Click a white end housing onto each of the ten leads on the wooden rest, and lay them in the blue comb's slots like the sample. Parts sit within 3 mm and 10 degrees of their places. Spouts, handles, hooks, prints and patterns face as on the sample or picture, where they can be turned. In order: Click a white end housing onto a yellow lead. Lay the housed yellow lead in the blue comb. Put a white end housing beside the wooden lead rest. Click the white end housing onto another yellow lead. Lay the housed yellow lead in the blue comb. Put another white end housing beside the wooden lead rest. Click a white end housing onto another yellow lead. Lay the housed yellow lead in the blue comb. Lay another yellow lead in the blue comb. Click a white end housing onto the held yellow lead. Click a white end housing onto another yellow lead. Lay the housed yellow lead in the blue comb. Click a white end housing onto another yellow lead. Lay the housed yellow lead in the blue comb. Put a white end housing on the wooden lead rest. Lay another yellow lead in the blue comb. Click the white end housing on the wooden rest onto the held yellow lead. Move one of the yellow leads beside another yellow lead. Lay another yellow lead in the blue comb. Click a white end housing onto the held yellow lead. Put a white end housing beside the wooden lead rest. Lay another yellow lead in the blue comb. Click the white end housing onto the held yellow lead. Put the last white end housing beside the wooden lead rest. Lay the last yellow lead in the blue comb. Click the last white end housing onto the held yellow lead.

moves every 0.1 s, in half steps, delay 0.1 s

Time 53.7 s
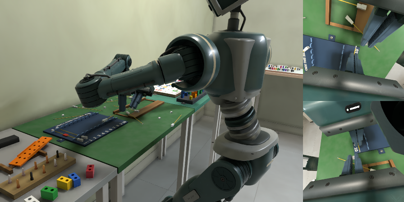C517 R482594524464570438413500550009e570553591 L471594516500600500587500451001e456553444

hold
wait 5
L504498498
L510498495
L519498491
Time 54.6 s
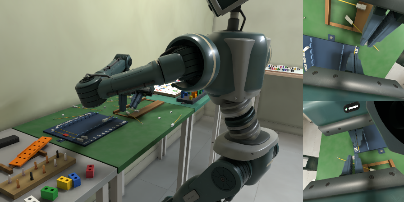C517 R482594524464570438413500550009e570553591 L472594515500600500587500451001e456553444

L523498490
L523498494
L518498501
L513498509
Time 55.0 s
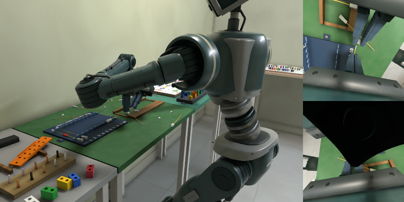C517 R482594524464570438413500550009e570553591 L476594514500600499587500451001e456554444

L507500511
L503500508
hold
hold
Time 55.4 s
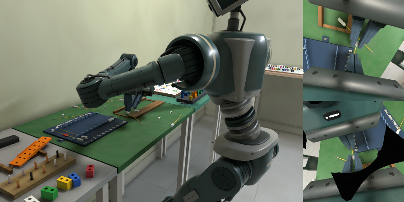C517 R482594525464570438413500550009e570553591 L477593515499600499587500451001e456554446

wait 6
L500500500
L500500498
L498500496
L496502496
hold
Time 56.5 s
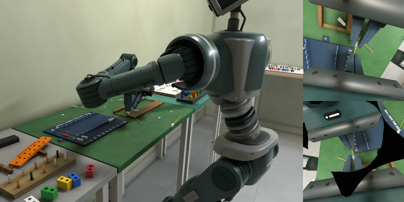C517 R482594524464570438413500550009e570553591 L477593515500600499587500451001e456554445

hold
L500500502
L502500504
L502500506e498494502
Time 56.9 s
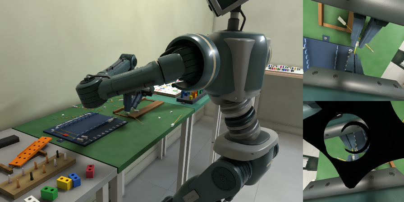C517 R482594524464570438413500550009e570553591 L477594515500600499587500451001e456554445

L504500506
hold
hold
L500500500
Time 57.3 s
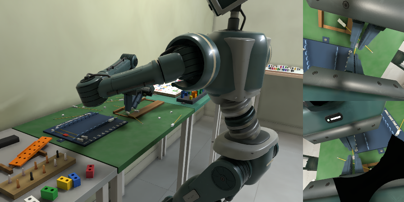C517 R482594524464570438413500550009e570553591 L477594516500600499587500451001e456554446

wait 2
L500500502
L502500504
R498500498498500500500 L503500508502500500500
R498500496 L507500511
R498500494 L507500509
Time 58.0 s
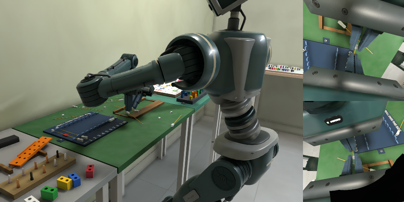C517 R482594525465570438413500550009e570553591 L478594517499600500587500451001e456554447

R497498490498500502500 L507498511502502498500
R495498486 L507498511
L509498513
hold
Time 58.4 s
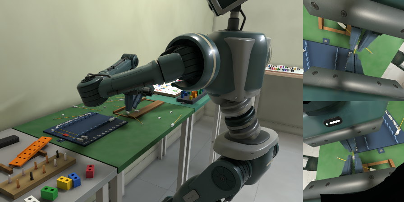C517 R482594525464570438413500550009e570553591 L478594517499600499587500451001e456554448

L509496511506500496500
R497498486 L505498508
R497498490 L506498506504502498500
R498500494498498502500 L502500502
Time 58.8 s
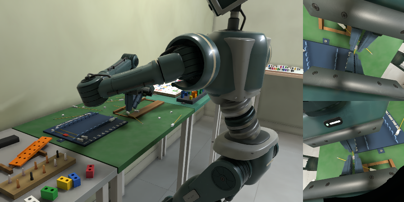C517 R482594525464570438413500550009e570553591 L478594517499600499587500450001e456554448

R500500500500498500500 L500500500502500498500
L498500498500500498500
R502500502 L498500498500500500500
hold
